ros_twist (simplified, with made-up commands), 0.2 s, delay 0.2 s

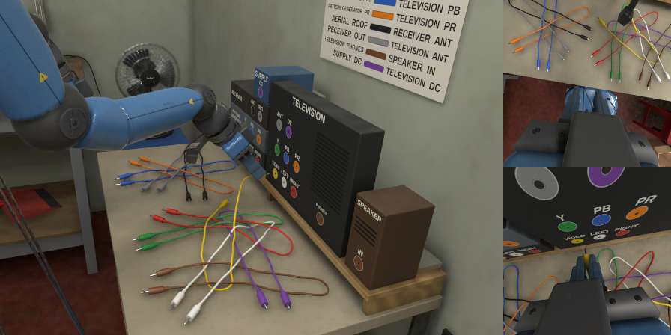R 595 55 891, 63 -1 -78, -1 -100 0, 11. L 259 133 984, 42 0 -91, 0 -100 0, 27. Base. Camera 236 -730 1308, 36 83 -43, 92 -38 5

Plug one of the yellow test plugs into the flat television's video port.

right_twist: {linear: {x: 0.048, y: 0.009, z: -0.006}, angular: {x: 0.00, y: 0.00, z: 0.00}}
right_gripper: {position: 0.000}
left_twist: {linear: {x: 0.000, y: 0.000, z: 0.000}, angular: {x: 0.00, y: 0.00, z: 0.00}}
left_gripper: {position: 0.027}
cmd_vel: {linear: {x: 0.000, y: 0.000}, angular: {z: 0.00}}
